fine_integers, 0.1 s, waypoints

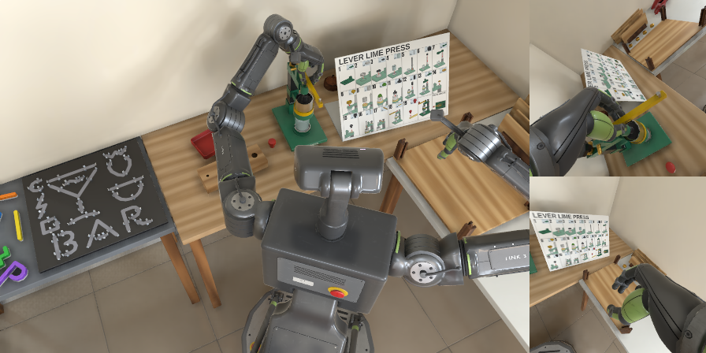R 341 -232 361, 9 24 -97, 94 -34 1, 30, tips 15 24 124, 24 70 125, 7 69 125, -10 41 66, -22 39 60. L 562 183 287, -7 3 -100, -56 83 6, 10, tips 15 -33 126, 23 -59 125, 7 -58 125, -10 -43 56, -22 -42 51. Base. Camera -470 -24 1309, 53 19 -83, 30 -95 -3
34132,-23153,36107,-24427,-17104,-3232,3020,1516,2427,12420,2363,6955,12546,651,6939,12479,-999,4058,6585,-2156,3875,5965,56231,18269,28725,8995,-29520,-740,1026,1506,-3324,12566,2346,-5893,12548,657,-5806,12481,-992,-4279,5566,-2178,-4167,5109,0,0,0

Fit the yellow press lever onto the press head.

34121,-23179,36107,-24522,-16964,-3252,2975,1521,2373,12423,2361,6988,12522,716,6848,12409,-1007,4096,6574,-2131,3872,5974,56245,18202,29123,8951,-29391,-615,4629,1502,-1056,12325,2340,-8195,12500,624,-8113,12463,-992,-3980,5866,-2178,-4067,5409,0,3,-1
